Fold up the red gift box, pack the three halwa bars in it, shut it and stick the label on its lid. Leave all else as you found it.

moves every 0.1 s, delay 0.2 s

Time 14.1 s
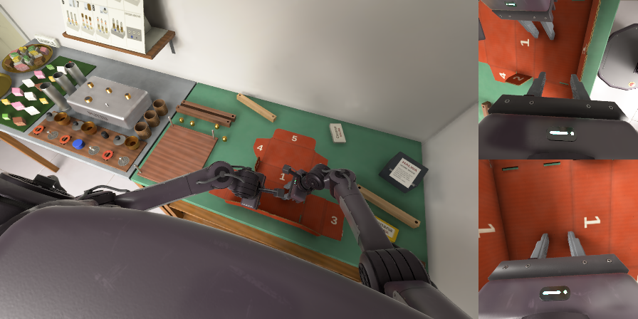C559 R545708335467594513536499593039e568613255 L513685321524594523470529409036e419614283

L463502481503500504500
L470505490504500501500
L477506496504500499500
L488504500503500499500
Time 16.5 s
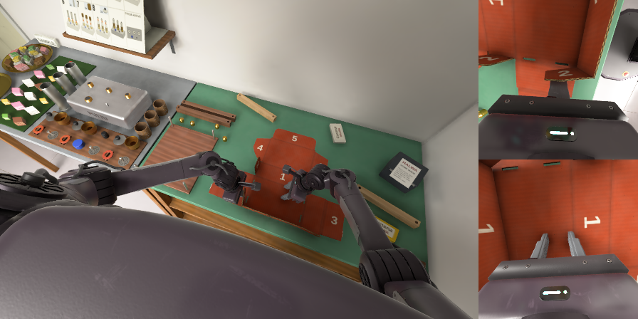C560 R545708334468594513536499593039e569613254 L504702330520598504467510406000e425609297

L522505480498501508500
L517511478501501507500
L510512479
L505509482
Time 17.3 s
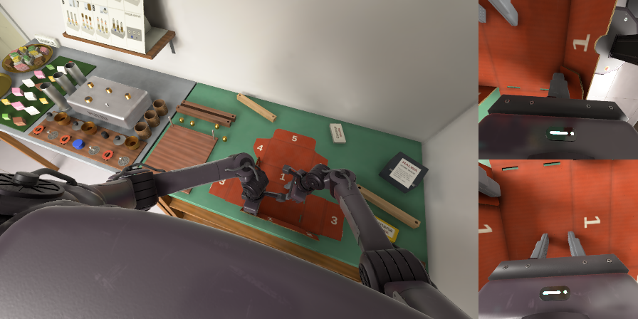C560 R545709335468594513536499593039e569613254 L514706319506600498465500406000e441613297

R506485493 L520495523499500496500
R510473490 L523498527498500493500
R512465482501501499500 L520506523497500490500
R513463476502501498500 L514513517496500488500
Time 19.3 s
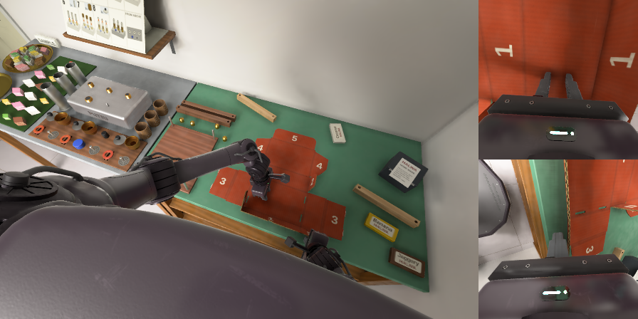C559 R561706289510588546534453581000e595608200 L526709333522597492464500407029e452610303

R516497524497500508500
R508495527493499510500
R500491528488498510500
R493489526484497510500
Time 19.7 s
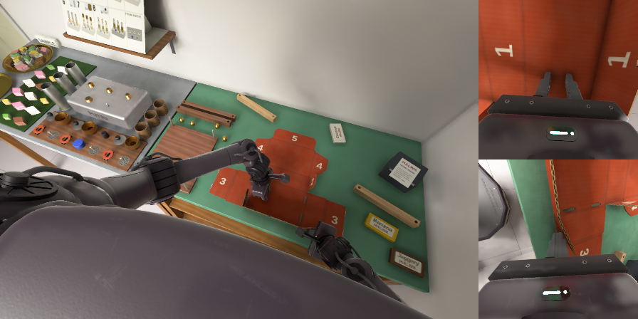C559 R566706299500590543539460583000e596609205 L526709333522597492464500407029e452610303

R485488523481496509500
R478489518480496506500
R473492512483497502500
R470498507487498499500
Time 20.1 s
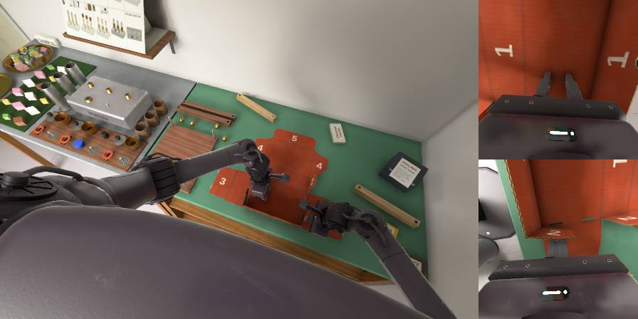C559 R561702308487598517537488592000e589615223 L526709333522597492464500407029e452610302

R470505501491499496500
R472511496495499495500
R478513492498500496500
R485510490
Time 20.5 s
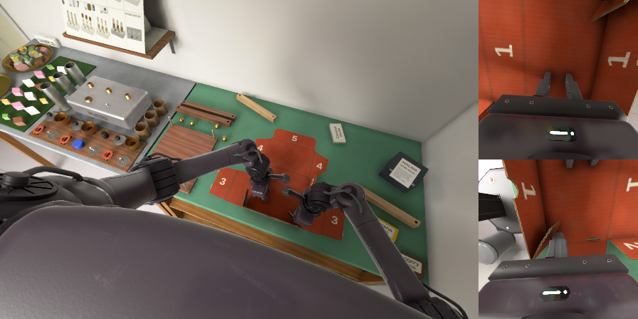C559 R549703309491600503536500593000e580617234 L527709333522597492464500407029e452610302

R493506493
R497503497
R502498507
R508491517
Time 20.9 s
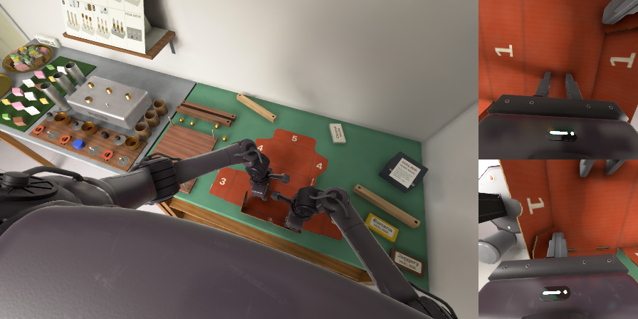C559 R545706307493600503536500593000e578618234 L526709333522597492464500407029e452610303

R517481531
R525474539500502500540
R530475531500509500540
R533480515501517501540
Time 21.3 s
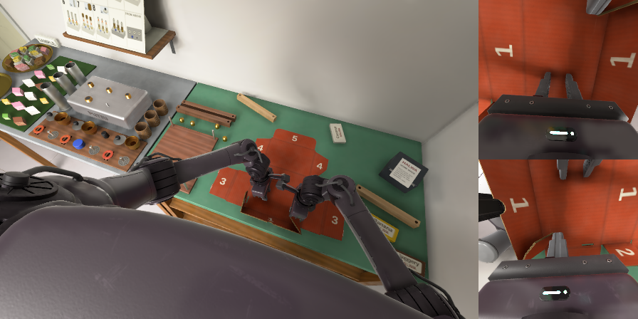C559 R552698319493600503537500593000e578615243 L527709333523597492464500407029e452610302

R541484499502529501540
R549486490502538502540
R547491485500541502532
R540497484498541503500
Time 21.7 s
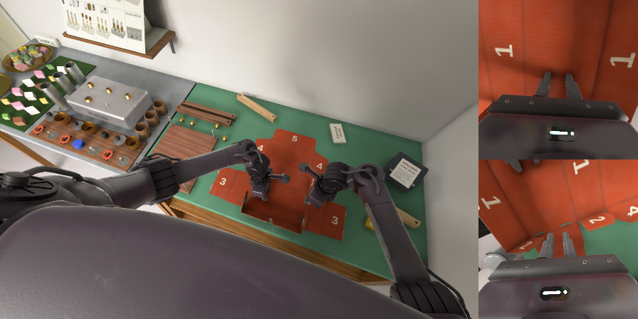C559 R569691320493599508571499571032e581616238 L527709333523597492464500407029e452610302

R533504483496542503500
R529508482494542504500
R527509481494542504500
R525510482494540504500
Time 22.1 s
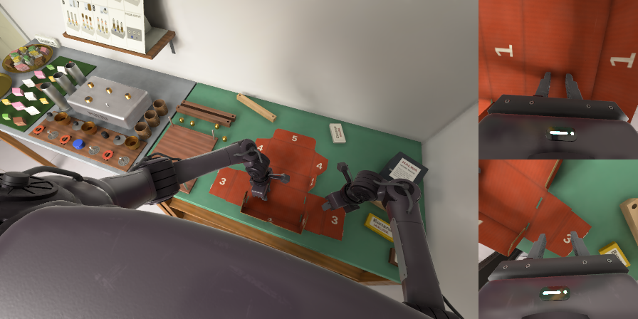C559 R585691313493600507599506514050e579618231 L526709333522597492464500407029e452610302

R519516486495530503500
R512523492497520501500
R507529496499510500500
R502532498500503500500
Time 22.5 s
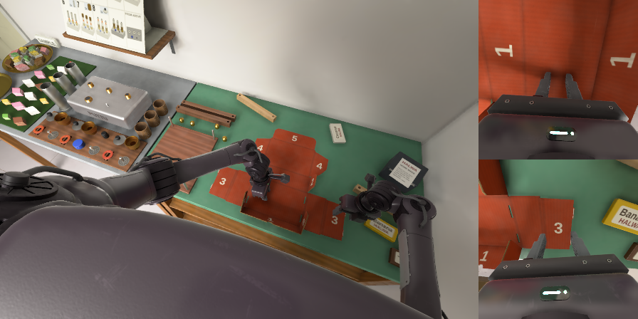C559 R593698307491600503594510467050e577619229 L526709333522597492464500407029e452610302

R501526500
R501517500
R500508501
hold
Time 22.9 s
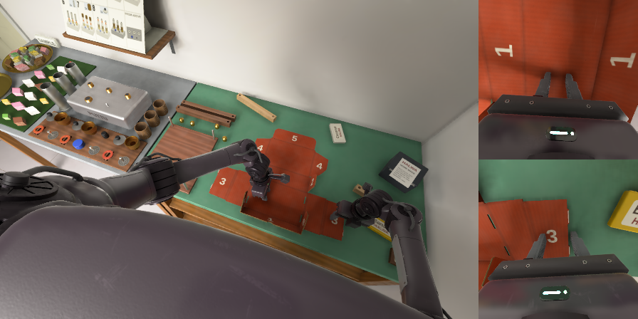C559 R594709306491600503593510464049e579618230 L526709333522597492464500407029e452610302

hold
R496503502
R492502504
R489502505
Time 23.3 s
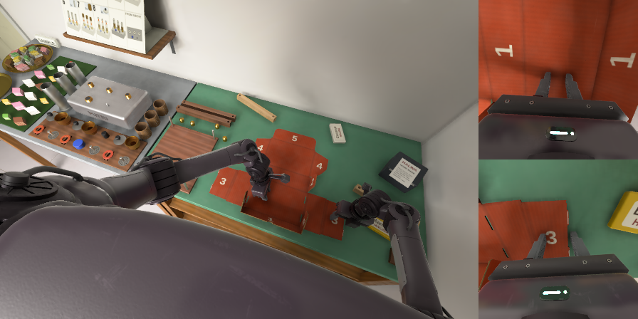C559 R594709307492600503593509464050e579618231 L527709333523597492464500407029e453610303

R488501505
R491497503
R491492503
R490486503
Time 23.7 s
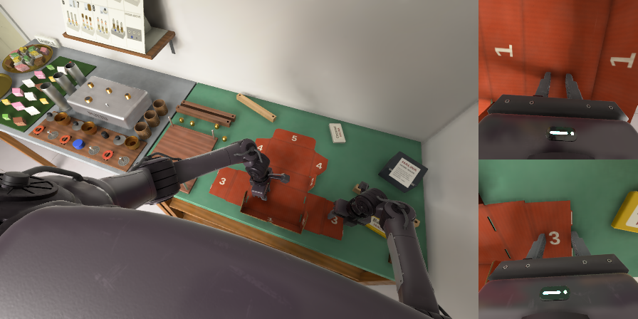C559 R592709307493600503593508464051e578619231 L526709333522597492464500407029e452610303

R487482504
R483480506
R479480508501499503500
R473480510503499507500
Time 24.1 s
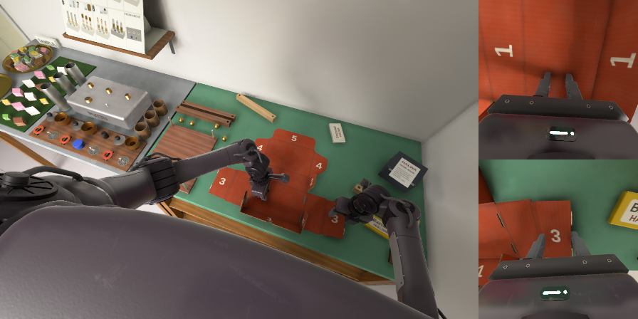C559 R590702308493600503593508464052e575620230 L526709333522597492464500407029e451610303

R466481512504499510500
R460487515505499512500
R458496516505499513500
R460509515505499514500
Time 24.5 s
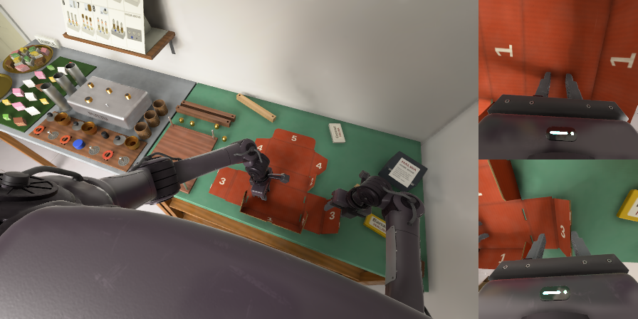C559 R581692312484599506592517464050e568621233 L526709334522597492464501407029e452610303

R465519513505499513500
R477524509504500508500
R487518506
R497501500501500500500
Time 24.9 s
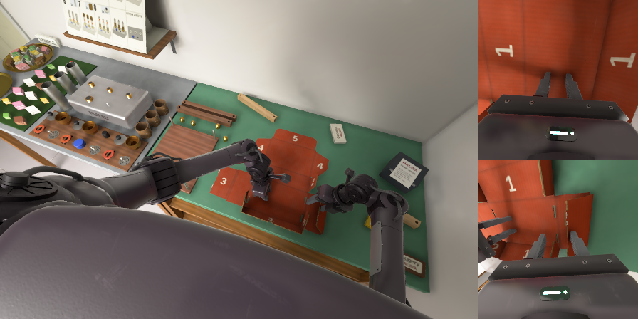C559 R567697317470595511588532466050e565621235 L527709332523597491464500407029e453610302

R507486496499500496460 L498511497
R517476493498500493460
R526473491497500490460
R537482487498500488500
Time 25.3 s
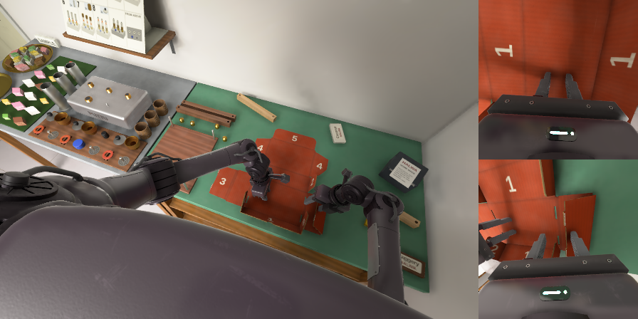C559 R569693316475596511590527466050e564622234 L527709333522597492464500407029e453610302

R547493483499500487460
R553501479500500487500
R554506480501501488500
R541513485501501491500
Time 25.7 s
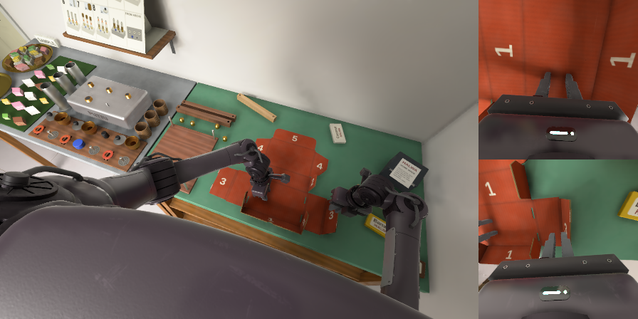C559 R588688309494599509593509465009e570622227 L527709333523597492464500407029e453610302

R524520492501500494500
R508530497
R498535501
R487530505
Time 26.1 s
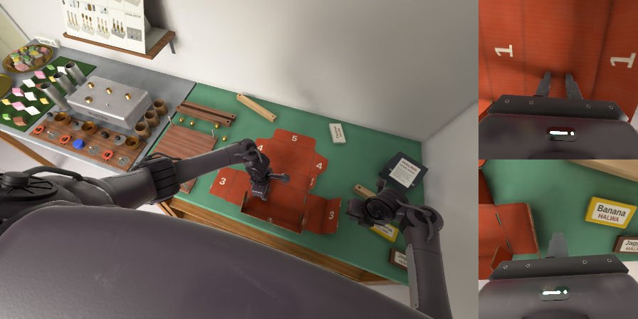C559 R600697304503599510594501465000e580619220 L526709333522597492464500407029e452610303

R477521509
R471515511
R470511512
R475506509
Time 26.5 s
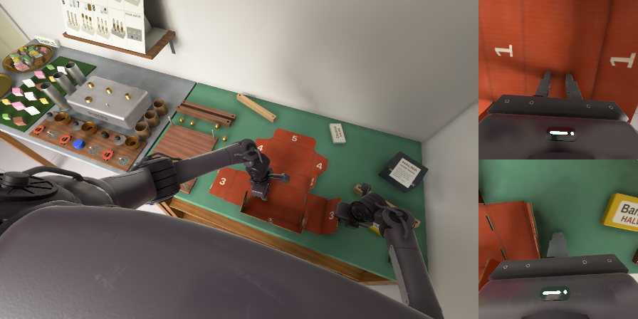C559 R591708308503599510594501465000e579619223 L526709333522597492464500407029e452610303

R481500507
R489490504
R491482504500500500500
R488477505
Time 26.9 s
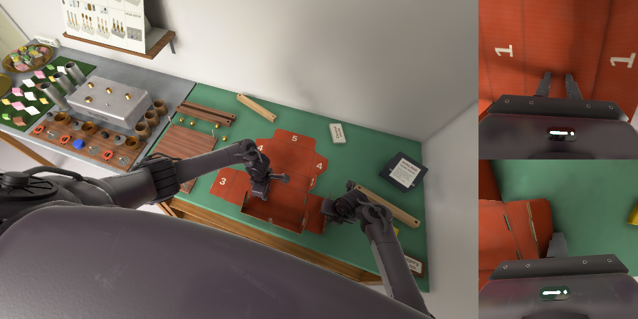C559 R584707310504599510593500464000e576620224 L526709333522597492464500407029e452610303

R483474506
R477475509
R471480511
R467486513
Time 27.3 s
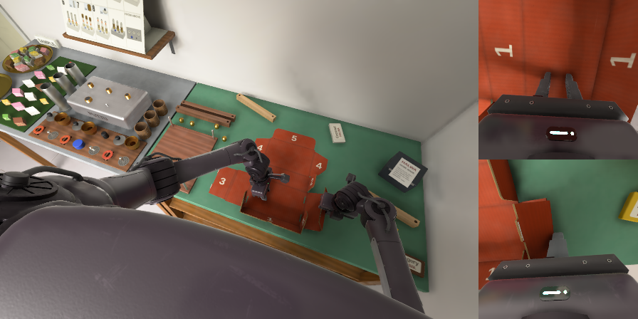C559 R579696313505599509593499464000e572621224 L526709333522597492464500407029e452610303

R465493513
R468500512
R477505509
R496508502
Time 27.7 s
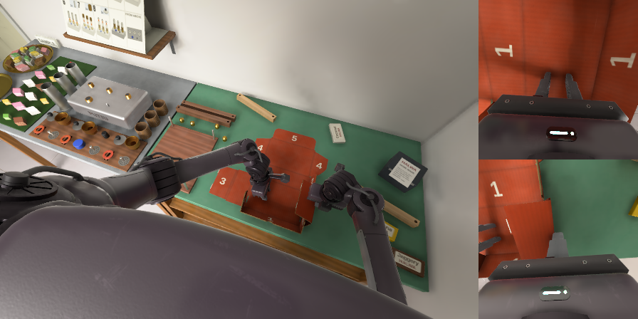C559 R567690318504599510593500464000e567622227 L527709334522597492464500407029e453610303

R517509494
R536511487
R546512483e516498488 L498510497500500501470
R542505484501500500500e515498488 L499504498
